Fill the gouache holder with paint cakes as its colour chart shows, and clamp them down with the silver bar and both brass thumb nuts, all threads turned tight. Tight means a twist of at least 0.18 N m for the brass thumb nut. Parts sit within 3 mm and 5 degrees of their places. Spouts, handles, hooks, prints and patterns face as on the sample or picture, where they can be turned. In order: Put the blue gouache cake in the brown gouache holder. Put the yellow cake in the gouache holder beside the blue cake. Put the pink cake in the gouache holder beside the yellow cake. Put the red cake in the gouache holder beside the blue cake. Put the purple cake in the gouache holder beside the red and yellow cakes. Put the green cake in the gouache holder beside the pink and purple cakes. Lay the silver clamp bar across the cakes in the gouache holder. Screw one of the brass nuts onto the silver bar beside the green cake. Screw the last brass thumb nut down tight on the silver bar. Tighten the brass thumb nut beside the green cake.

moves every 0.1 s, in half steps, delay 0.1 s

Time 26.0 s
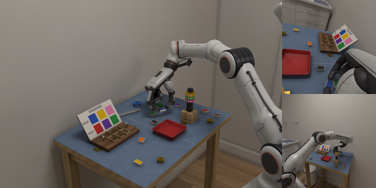C525 R514677587509596474405501470012t525542655i525587657m509564589r486560580l469560572e580599525

R430506478505536503500
R432508480504536501500
R437510481502536502500
R453516485503532504500
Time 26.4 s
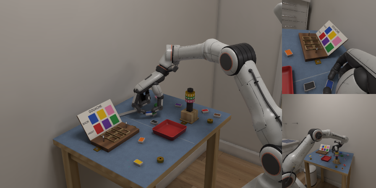C525 R499680583503596473400502496012t525542655i525587657m509564589r485561579l469560572e578593518

R470518488503526504500
R485510492
hold
R500498500502502502500
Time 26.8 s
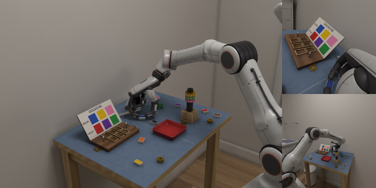C525 R495683581499596474400501507012t525542655i525587657m509564589r485561579l469560572e578591515

hold
hold
hold
R502502500
R502504500
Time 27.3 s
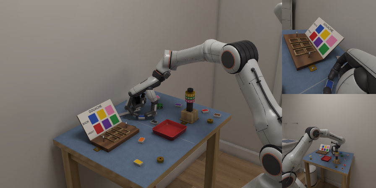C525 R494683581498597474400500508012t525542655i525587657m509564589r485561579l469560572e579591515

R502506498
R502504498
R502504498
R502504500
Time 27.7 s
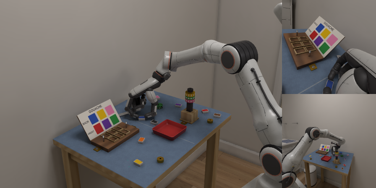C525 R494684581498597474400500508012t525542655i525587657m509564589r485561579l469560572e578591515

R502504500
hold
R502498498
hold
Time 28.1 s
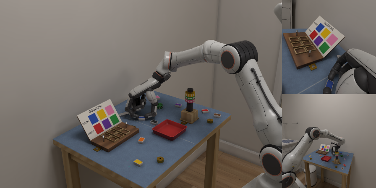C525 R495684581498597474400500508012t525542655i525587657m509564589r485561579l469560572e578591515

hold
hold
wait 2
Rt500504499i501496498
R500496500t500501500i500499500
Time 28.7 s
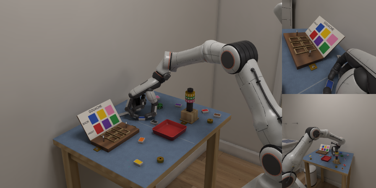C525 R495684581498597474400500508012t525542655i525587657m509564589r485561579l469560572e578591515

R500494500t500499500i500501500
R502490500t500498500i500502500
R502486498t500497500i500503500
R502482498500502500500t499494500i499509500m500498507r500499502l500499502
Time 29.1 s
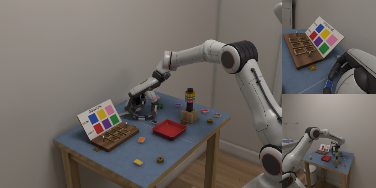C525 R494682581498597474400500508015t525540655i525589657m509564589r485561579l469560572e579591514

R504478499500514500500m500499508r500497509l501497508
R508478499498530500500t500497500i499506499m500501510r500498506l501498505
R510480497496536503500m500500509r501496506l501498507
R509484495496536503500t500501500m500499507r501497505l501499506
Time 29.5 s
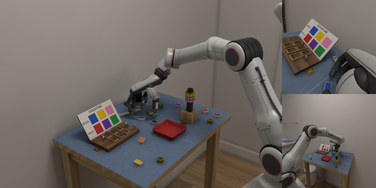C525 R495678581493596473403500526023t524535655i524597656m509563600r486558587l469557579e582586509

R510488497496538503500m500499505
R510490497498538502500r500500503
R509492495498538500500r499501502
R509492493498536500500
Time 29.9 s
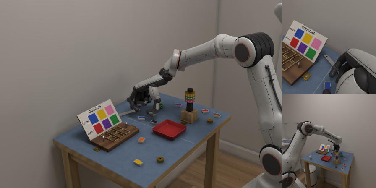C525 R496676581484595473415500553022t524537655i524597656m509562605r486556592l470556584e587580500

R509494495498536502500r500501502l500499501
R509494495498536502500
R509494495498538502500
R509494495498538502500
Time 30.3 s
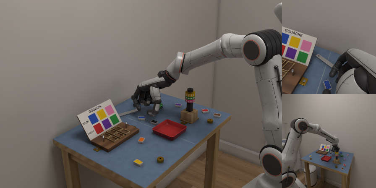C525 R498675580474594477433500575022t524537655i524597656m509562605r486557594l470555585e591576492

R509496495498538502500
R507496493500536502500
R507498495500534502500
R507498495498532502500
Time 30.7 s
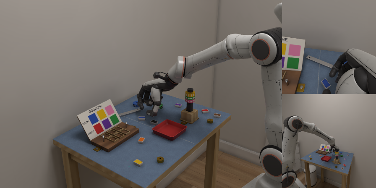C525 R499675579466593484457500590022t524537655i524597656m509562605r486557594l470555585e594573485

R507500495498530502500
R505498495500528502500
R506500497500526500500
R504500497500524500500
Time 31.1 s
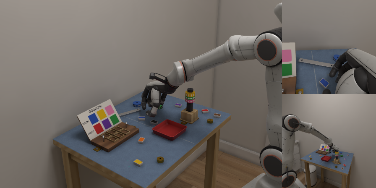C525 R500675579462592491477500597022t524537655i524597656m509562605r486557594l470555585e595572481

R504502499500524502500
R502502498500524502500
R502504500500526502500
R498506500500528502500
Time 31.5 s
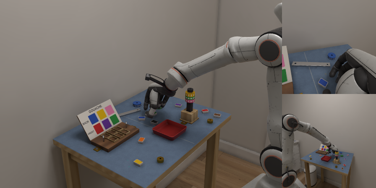C525 R500675579459591498495500600022t524537655i524597656m509562605r486557594l470555585e595572479

R496508503500526502500
R498504502500516502500
hold
R502500500500502500500
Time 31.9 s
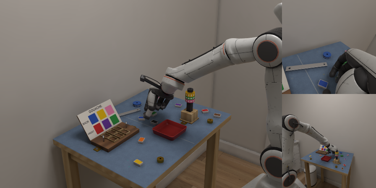C525 R499677579458591503508500600022t524537655i524597656m509562605r486557594l470555585e593572479

hold
hold
R489510510t500503500i500497500
R479522519500502500500t500505500i500495500
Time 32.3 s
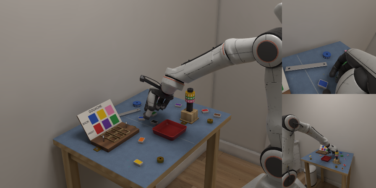C525 R498678580458591503508500600021t524537655i524596656m509562605r486557594l470555585e592573480

R478526515
R486522504i500495500
R492516501i500495500
R498510500t500501500i500495500
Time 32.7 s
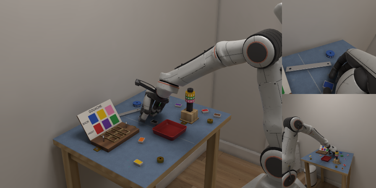C525 R494683582458591504509500600013t524542655i525590657m509562605r486557594l470555585e587575485

R500504500t500502500i500495500
Rt500503500i500495500
Rt500504500i500495500
Rt500504500i501495500
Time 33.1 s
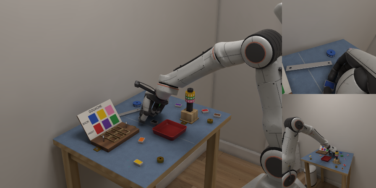C525 R494684583458591504509500600007t524545655i525585657m509562605r486557594l470555585e587575485

R502498502t500504500i501495500
R502496502t500504500i501495500
R502490500t500500499i500499499
R502482500t501502498i500497498m500500498r500500498l501501498
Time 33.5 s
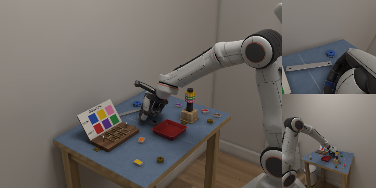C525 R494683583458591504509500600004t524547656i526582658m509562605r486557594l470555585e587575485

R502470500t501504497i501496497m500499495r500500496l501501496
R502464498t500502499i500498499r500500496
R502476498t500504499i500496499m500500495r500500496l500500496
R502490500m500500496r500500496l500500497
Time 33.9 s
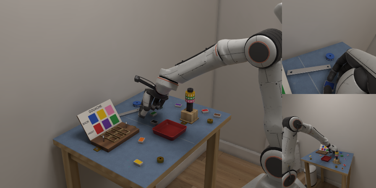C525 R494678583458591504509500600004t524546655i526581657m509561600r486557589l470556581e589574483

Rm500500496r499501497l500501497
hold
Rm500501498r499502498l500501498
hold
R497490494500504500500
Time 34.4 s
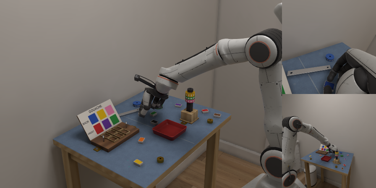C525 R494678583458591504509500600004t524546655i526581658m509562595r486558585l469557577e589574483

R489474483500510500500
R475462467502516502500i501496498
R458464450502522500500r500501499
R444470436500528500500t501505498i501496497m500500499l501500499
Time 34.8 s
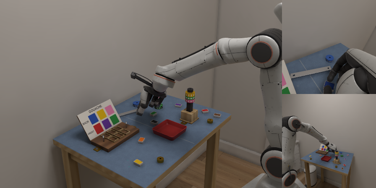C525 R490672578458590508518499598004t524546655i526581658m509562595r486559585l469558577e588573480

R434476423500530500500t501506498i501495497m500501498r500501497l501501498
R429482418500530500500t501506497m500501496r500501497l500501497
R427488420498530500500t501507497i501494497r500501497
R427496418498532500500i501493497m500500497r500501497l500501498
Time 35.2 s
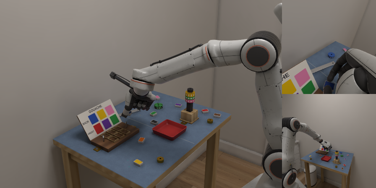C525 R475667563461590518540499592005t524546655i526581657m509563592r486560582l469559574e578576478

R429504420498530500500
R439512428498526500500r500501499
R449520443498524500500m500501499
R463530459500520500500
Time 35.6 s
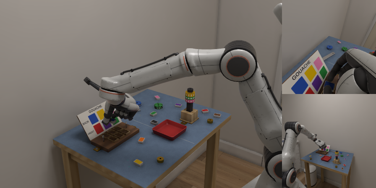C525 R461669547466590526560500580005t524546655i526581657m509563590r486561580l469559573e561584476

R478534475500512500500
R492526487498506500500
R499512496
Ri501494497r499501499
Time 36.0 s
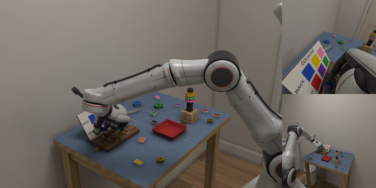C525 R457675542469591529566499575005t524546655i526581657m509564589r486561580l469559573e555588476

Rt500505498i501496498r499500500
Rt500504498i501497498m500499503r500499502l501499502
Rm500499504r500499503
Rm500499504r500499503l501499503
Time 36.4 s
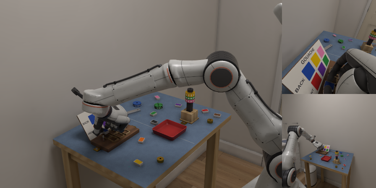C525 R457675542469591528566500575005t524546655i526581657m509564590r486560580l469559573e555588476

R504496501l501499502
hold
hold
R502498500
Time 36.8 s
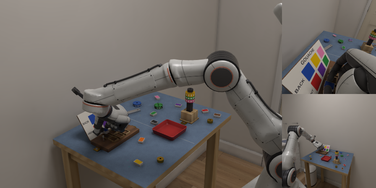C525 R457675542469591528566500575004t524546655i526581657m509563594r486559584l469558576e555588476

Rm500499501r500500501
hold
R506500497
R507504495
R508506497
R504508499
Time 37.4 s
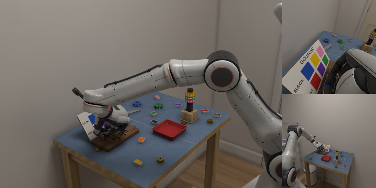C525 R457676542469591528566500575004t524546655i526581657m509562594r486559584l469558576e556587475

R504508499
R502508500
R502508500
R502508500
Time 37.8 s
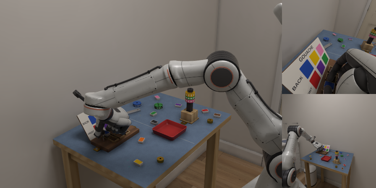C525 R457678542469591528566500575004t524546655i526581657m509562594r486559584l469558576e555588476

R504508499
R502506500
hold
hold
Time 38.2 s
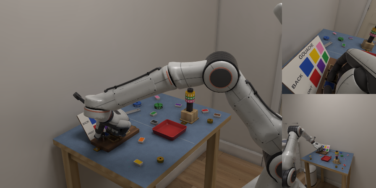C525 R457680542469591528566500575004t524546655i526581657m509562594r486559584l469558576e555588476

Rt500503499i500497499
R504496499t500501500i500499500
R504492499t500499500i500501500
R502486500t500498500i500502500
R502480500t500497500i500503500
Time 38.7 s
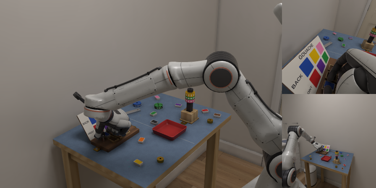C525 R458679542469591528566500575005t524546655i526582657m509562594r486559584l469558576e555588476

R504476497t500494500i499508500m500500504r500500503l500499502
R509468491500500502500t499490500i498512500m500500507
R517462479502500502500i498511499m500500508l500499502
R534468456502500502500t500496499m499500506r500500503l500500502
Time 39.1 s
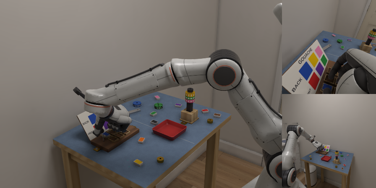C525 R459672540468590529566500575020t523536655i524594657m509562601r486559587l469556578e559585474

R547476436503498504500l501500502
R557488423503498504500t500501500i500501500m500500502r500500503l501500502
R564496414502498502500r500500503l501500502
R564504414502498502500m500500501l500500502
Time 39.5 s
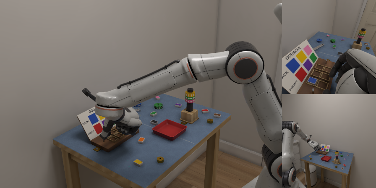C525 R470669523465589530565500576022t524536655i524597656m509562605r486559591l470556581e571578468

R564510414502498502500r500499502l500500502
R562514418500498502500l500500502
R561516420500500502500r500499501
R552516431500500500500r500499501l501499502
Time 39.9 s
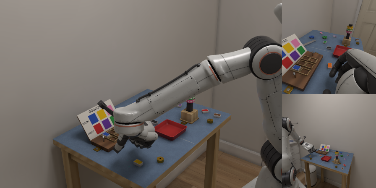C525 R483672505462587532564500577022t524536655i524597656m509562605r486558593l469556583e583574463

R542518445500498500500
R533520463
R523522478498500500500
R513514490498500500500
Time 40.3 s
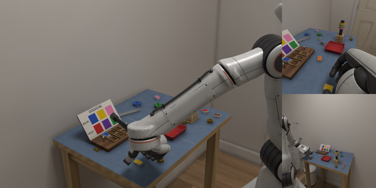C525 R490676496461586532563500577022t523536655i524597656m509562605r486557594l470555585e587573462

hold
R500498500
hold
hold
